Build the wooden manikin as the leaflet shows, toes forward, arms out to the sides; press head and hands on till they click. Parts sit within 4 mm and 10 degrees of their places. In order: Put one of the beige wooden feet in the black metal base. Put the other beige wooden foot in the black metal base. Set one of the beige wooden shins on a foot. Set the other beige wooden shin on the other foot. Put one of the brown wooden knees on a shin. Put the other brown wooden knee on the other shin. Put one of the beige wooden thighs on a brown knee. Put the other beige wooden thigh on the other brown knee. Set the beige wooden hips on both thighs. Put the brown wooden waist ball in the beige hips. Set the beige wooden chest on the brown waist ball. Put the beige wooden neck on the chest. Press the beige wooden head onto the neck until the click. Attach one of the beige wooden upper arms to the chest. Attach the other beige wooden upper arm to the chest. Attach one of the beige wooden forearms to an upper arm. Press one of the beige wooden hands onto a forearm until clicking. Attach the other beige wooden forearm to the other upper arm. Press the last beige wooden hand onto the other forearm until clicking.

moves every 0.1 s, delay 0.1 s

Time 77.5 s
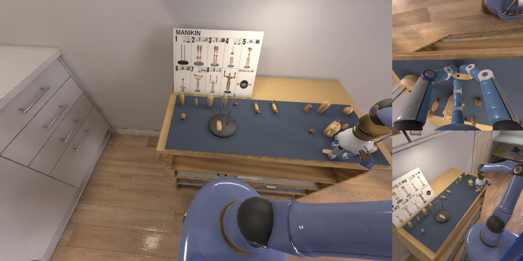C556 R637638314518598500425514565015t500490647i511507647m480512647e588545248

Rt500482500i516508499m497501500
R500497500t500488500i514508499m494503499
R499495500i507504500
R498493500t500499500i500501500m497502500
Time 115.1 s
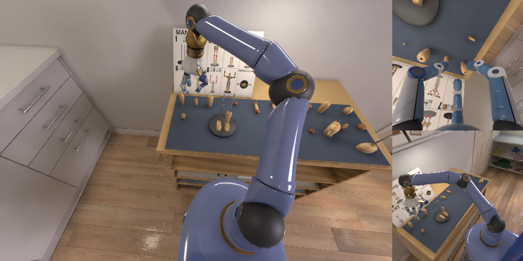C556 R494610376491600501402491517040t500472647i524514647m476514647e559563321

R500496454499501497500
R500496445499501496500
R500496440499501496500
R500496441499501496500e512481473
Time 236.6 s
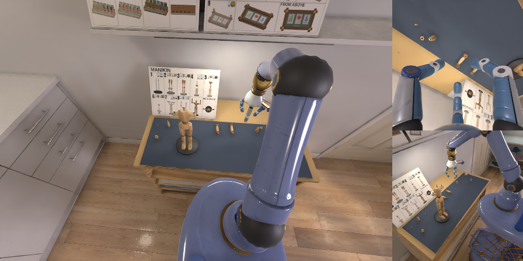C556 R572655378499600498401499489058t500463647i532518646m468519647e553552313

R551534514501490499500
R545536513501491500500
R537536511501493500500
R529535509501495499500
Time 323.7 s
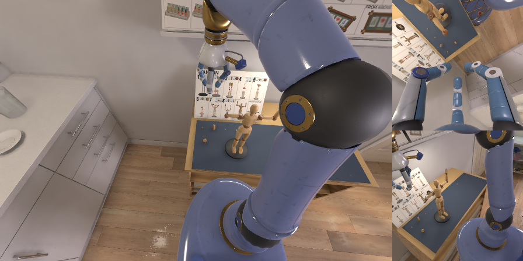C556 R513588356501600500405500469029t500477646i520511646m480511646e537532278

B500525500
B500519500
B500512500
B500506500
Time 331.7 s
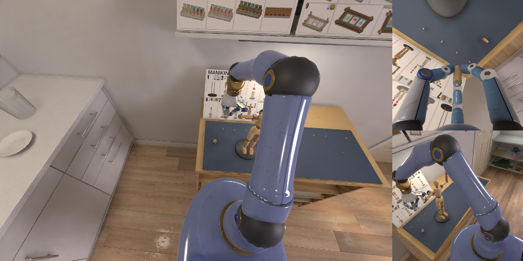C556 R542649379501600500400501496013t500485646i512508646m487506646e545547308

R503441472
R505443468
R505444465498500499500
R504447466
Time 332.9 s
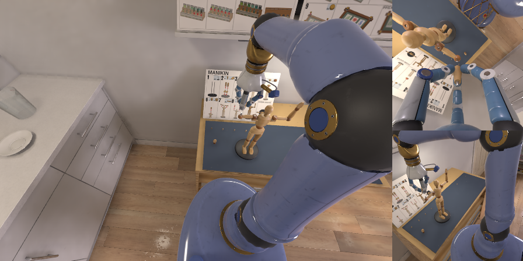C556 R546608351504600499400503496013t500485646i513507646m488507646e541531272

hold
hold
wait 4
R501502500
R501504500
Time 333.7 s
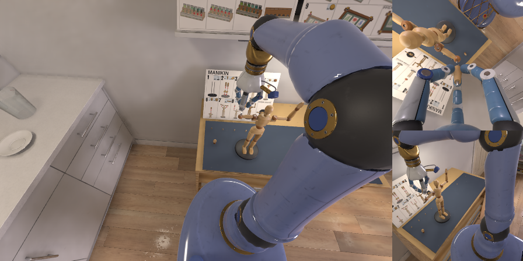C556 R546608351504600499400504496013t500485646i513507646m488507646e541531272

R501508500
R501510500499501501500
R501510500
R501509500
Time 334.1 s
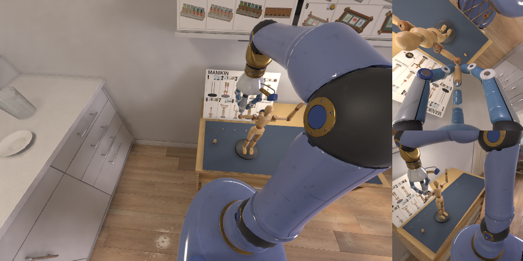C556 R546612351503600498400503497013t500485646i513507646m488507646e542531273

R500507500
R500506500
R500505500
hold
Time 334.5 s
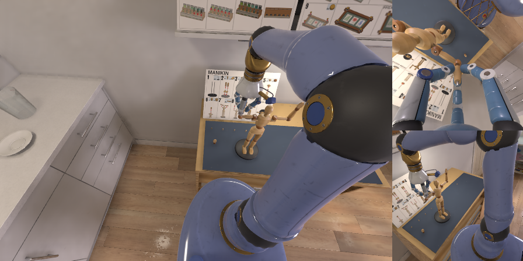C556 R546615351503600498400503497013t500485646i513507646m488507646e542531274

hold
R500500500
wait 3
R500501500
R500502500
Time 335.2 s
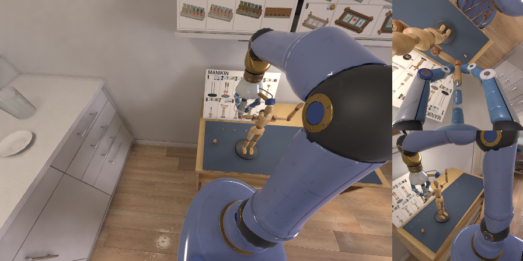C556 R546615351503600498400503497013t500485646i513507646m488507646e542531274

R500504501t500505498i493494495m507495496
R500505501500500499500
R500504501
R500502501
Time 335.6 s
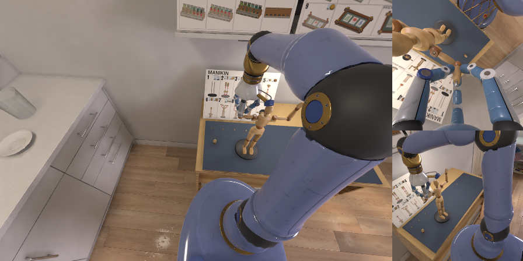C556 R546617352504600498400504497013t500485646i513507646m487506646e542531275

hold
Ri493496497
R500500500
hold
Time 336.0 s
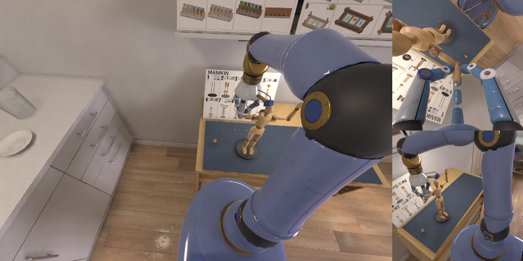C556 R546618352504600498400504497013t500485646i513507646m488506646e542531275

Rt500505498i495496497m505497497
Rt500502499i498499499m502499499
Rt500499500i501500500m499500500
Rt500498500i501501500m499501500
Rt500498500i502501500m498501500
Rt500498500i502501500m498501500
Rt500495500i505503500m494503500
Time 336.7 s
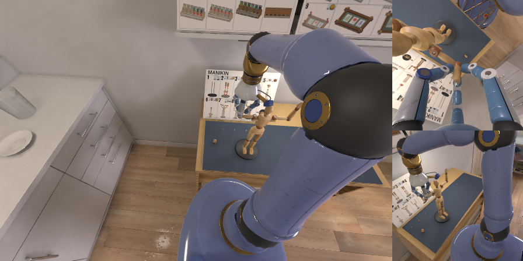C556 R546618352504600498400504497018t500482646i515508646m485507646e542531275

Rt500493500i506504500m493504500
Ri506504500m494504500
hold
hold
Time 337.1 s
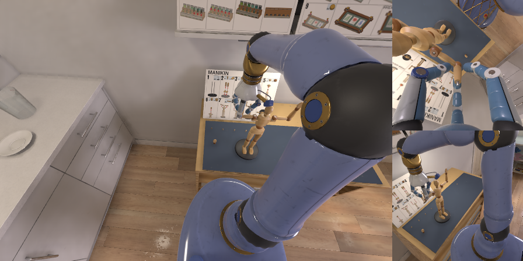C556 R546618352504600498400504497031t500476646i520512646m479511646e542531275

R500496500
R500491500m500501500
R500482500
R500472500500500501500
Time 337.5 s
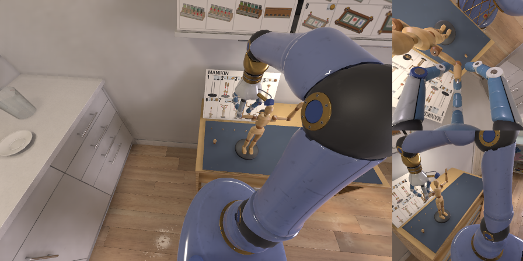C556 R546615352504600498400504497034t500475646i522513646m478512646e542531274

R500462500501500501500
R501457500501500501500
R501458500500500502500
R500464500500500502500
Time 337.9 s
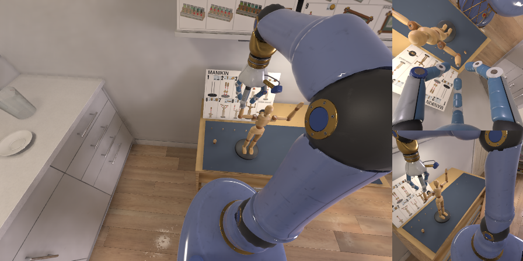C556 R546598352502600499400502497034t500475646i522513646m479513646e541531271

R500475500
R500485499
R500493500
hold
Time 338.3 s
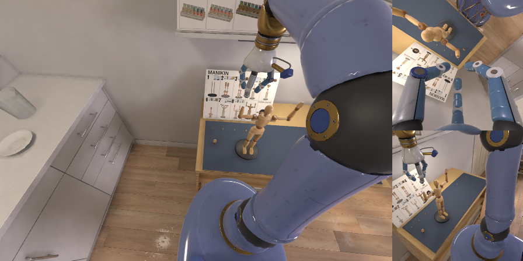C556 R546589352501600500400501497034t500475646i522513646m479513646e541531271

hold
hold
hold
B500503500
B500510500
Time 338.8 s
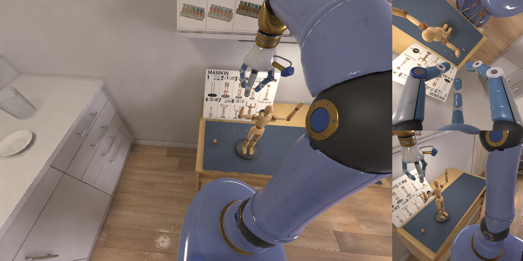C556 R546589352501600499400501497034t500475646i522513646m479513646e541531271

B500519500
B500528499
B501536499
B501542499
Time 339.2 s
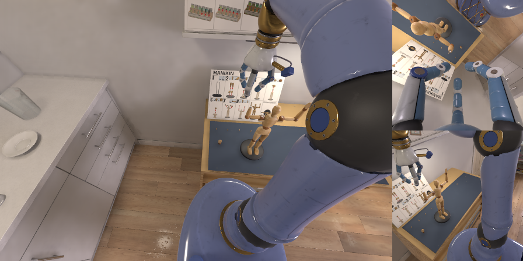C556 R546589352500600499400500497034t500475646i522513646m479513646e541531271

B500545499
B500547499
B501546499
B501542499
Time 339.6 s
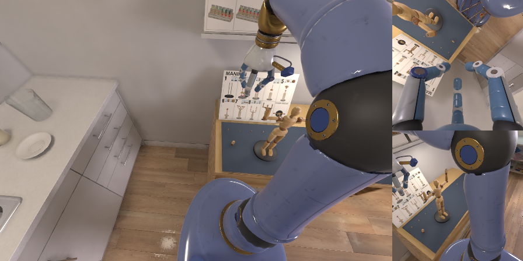C556 R546589352501600499400501497034t500475646i522513646m479513646e544531271

B500536500
B500528500
B500519500
hold
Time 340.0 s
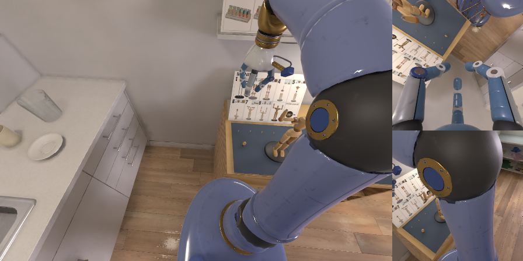C556 R546589352501600499400501497034t500475646i522513646m479513646e542531271

R502499500500500501500
hold
R500500500
hold
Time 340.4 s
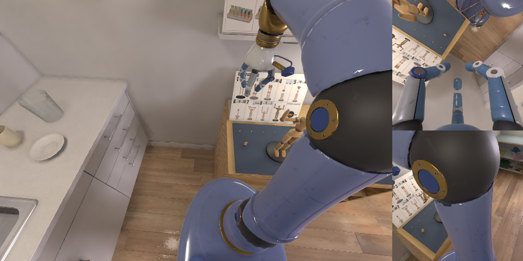C556 R546589352500600499400500497034t500475646i522513646m479513646e542531271

hold
hold
hold
R501504500500499500500t500501500i499499500m501499500
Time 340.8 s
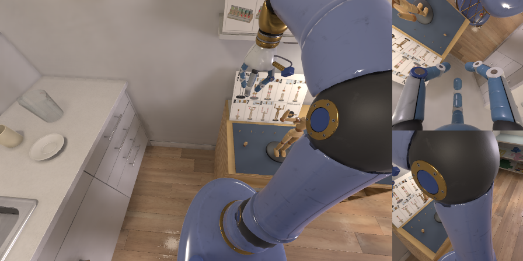C556 R546589352500600499400500497034t500475646i522513646m479513646e541531271

R502510501t500503499i496498499m504498499
R503520502500497500500t500501500i499499500m501499500
R504529503500495500500
R505540503500494500500
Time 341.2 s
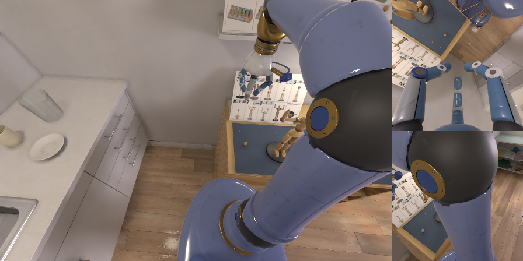C556 R547597353500600499400500492030t500477646i520511646m480511646e542531272

R507549504500493500500
R509556505501492500500
R509561505501491500500
R509563505501491500500
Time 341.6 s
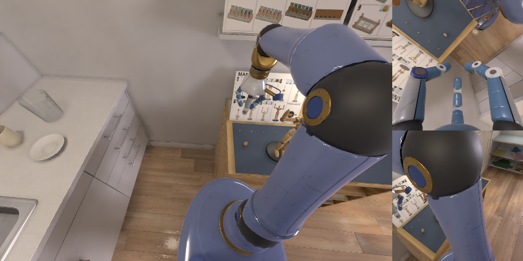C556 R550621354500600499402499480031t500476646i520511646m480511646e544532278

R509563506501491500500
R509563506501490499500
R510563505501490499500
R513561504501491500500
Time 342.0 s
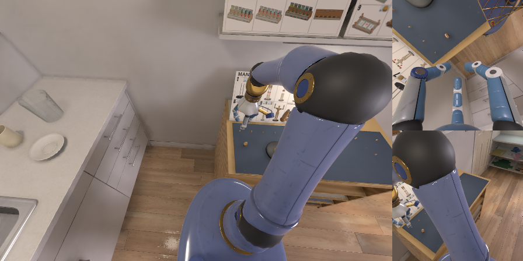C556 R554648357500600498406500466031t500476646i520511646m480511646e548537292

R517558503501493500500
R520552501501494500500
R522544499501495500500
R523533497501497499500
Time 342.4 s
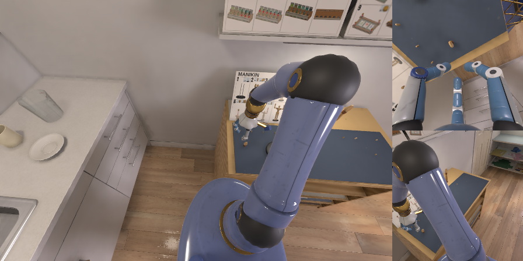C556 R562670357500600498410499457031t500476646i520511646m480511646e555546305

R521524497501498499500
R516515497
R511508498
R505503499
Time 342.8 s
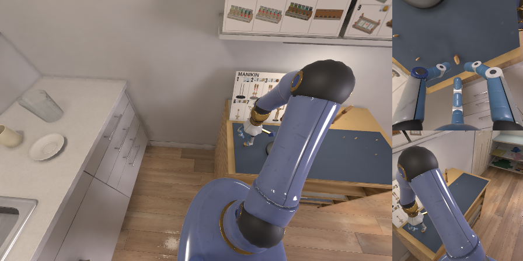C556 R570678355500600499410500455031t500476646i520511646m480511646e560550308

hold
R500500500
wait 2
R500501500
R500503500
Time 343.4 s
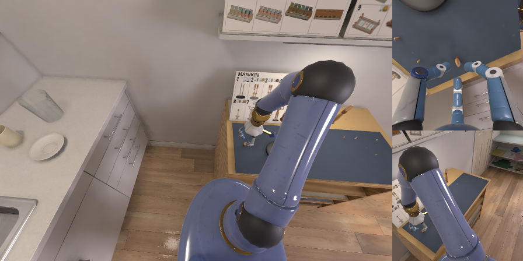C556 R570678355500600499410500456031t500476646i520511646m480511646e560550308

R501509500500501500500
R501515500
R500520499
R500523499
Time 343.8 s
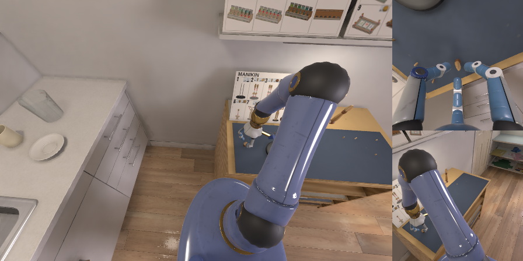C556 R570684355500600499410500456031t500476646i520511646m480511646e561554312

R500521500
R500516500
R500510499
R500505499
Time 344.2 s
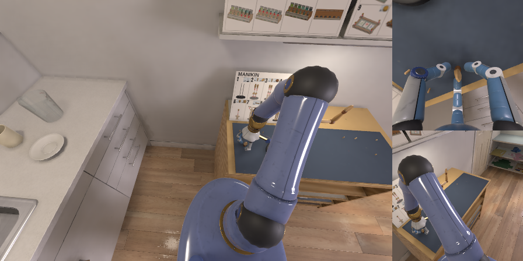C556 R570692355500600499410500456031t500476646i520511646m480511646e562558316

hold
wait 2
Rt500504500i496498500m504498500
hold
Rt500504500
